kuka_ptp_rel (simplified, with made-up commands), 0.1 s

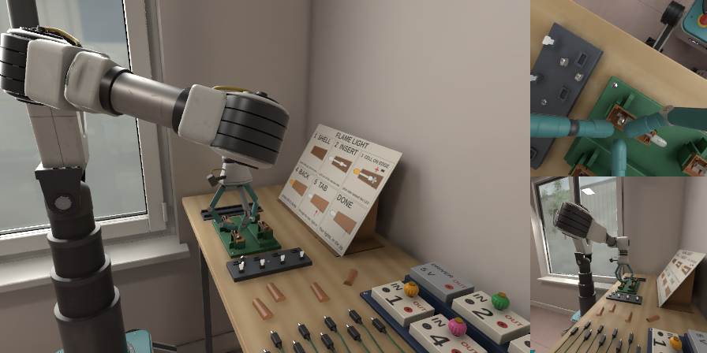R joints 78 41 -103 133 67 -92 4, 404 -130 35, 1 -18 -98, -1 98 -18, 11, tips 0 -12 168, 10 6 167, -10 5 167. Torso joints 362. Base. Camera 169 -924 492, 34 88 -33, 93 -36 0

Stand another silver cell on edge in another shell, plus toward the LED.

GRIP(11.0)
